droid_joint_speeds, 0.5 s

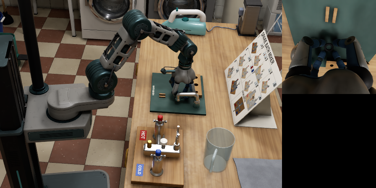R joints -5 -10 28 102 0 50 -26, 607 114 28, 0 0 -100, 75 66 0, 39, tips 0 -29 157, 29 0 157, 0 29 157, -29 0 157. Torso joints 579. Base. Camera 187 -1316 1221, 12 77 -63, 99 -13 3

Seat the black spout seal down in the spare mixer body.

[0.00, 0.00, 0.00, 0.00, 0.00, 0.00, 0.00, 0.86, 0.000, 0.017, -0.001, -0.019, 0.000, 0.000, 0.000, -0.019, 0.000, 0.017, 0.000, 0.000, 0.000, 0.000, 0.000, 0.000]
